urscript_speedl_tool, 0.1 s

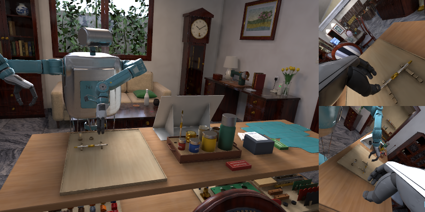R -614 317 1023, 1 100 -1, 99 -1 11, 30, tips 15 24 124, 24 69 125, 6 69 125. L -280 465 1088, 0 100 1, -29 -1 96, 26, tips 15 -26 124, 24 -67 126, 6 -67 125. Base. Camera 1391, 2 28 96, 100 -6 0

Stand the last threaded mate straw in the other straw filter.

speedl(in_tool([0.003, -0.001, -0.001, 0.00, 0.00, 0.00]), a=5) # right
rq_move(174) # right
set_thumb([0.000, 0.000, 0.000]) # right
set_index([0.000, 0.000, 0.000]) # right
set_middle([0.000, 0.000, 0.000]) # right
speedl(in_tool([0.058, -0.024, 0.105, 0.00, 0.00, 0.00]), a=5) # left
rq_move(185) # left
set_thumb([0.000, 0.000, 0.000]) # left
set_index([0.000, 0.000, 0.000]) # left
set_middle([0.000, 0.000, 0.000]) # left
set_base([0.000, 0.000, 0.00])
